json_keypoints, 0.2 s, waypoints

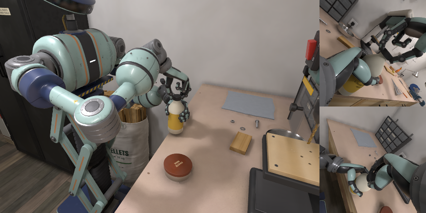R 467 80 186, 2 -1 -100, 79 62 1, 26, tips 13 26 124, 24 66 125, 6 67 125, -10 43 55. L 469 56 112, 9 -99 -10, -100 -9 -3, 39, tips 16 -19 123, 20 -76 124, 4 -72 125, -12 -77 121. Camera 694 -588 529, -36 79 -49, 91 42 0
{"right": {"points": [464.4, 81.7, 305.9, 449.0, 66.3, 185.8, 484.8, 94.5, 186.2], "thumb": [13.3, 26.0, 124.0], "index": [23.9, 65.7, 125.1], "middle": [6.3, 67.3, 124.7], "ring": [-10.1, 42.8, 55.5]}, "left": {"points": [457.9, 175.0, 123.8, 439.5, 53.4, 111.2, 498.6, 58.8, 112.8], "thumb": [16.0, -19.2, 123.4], "index": [20.3, -75.5, 124.0], "middle": [3.9, -71.7, 124.6], "ring": [-12.4, -76.8, 121.2]}}

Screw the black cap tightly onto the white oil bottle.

{"right": {"points": [462.9, 82.3, 305.1, 452.4, 72.5, 185.0, 478.0, 88.9, 185.3], "thumb": [18.2, 55.4, 113.7], "index": [21.7, 53.0, 121.3], "middle": [5.6, 51.5, 119.0], "ring": [-10.1, 42.0, 56.0]}, "left": {"points": [457.8, 174.9, 125.0, 446.9, 54.1, 111.4, 491.2, 58.2, 112.6], "thumb": [18.9, -46.1, 117.4], "index": [20.5, -59.2, 121.3], "middle": [4.0, -62.4, 120.9], "ring": [-12.4, -71.9, 120.2]}}
